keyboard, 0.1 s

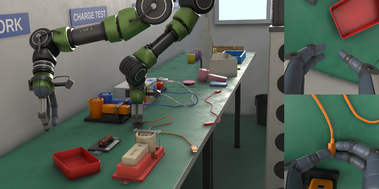R -30 459 1397, 1 100 4, -13 4 -99, 6, tips 0 -9 126, 12 15 130, -12 12 131. L -291 347 1086, 1 100 0, -1 0 -100, 24, tips 0 21 146, 12 -20 146, -12 -21 147. Base. Camera 1263, -1 24 97, 100 5 0

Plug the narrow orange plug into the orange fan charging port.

R> a1 r2 s1 x6 index 0 -1 -1
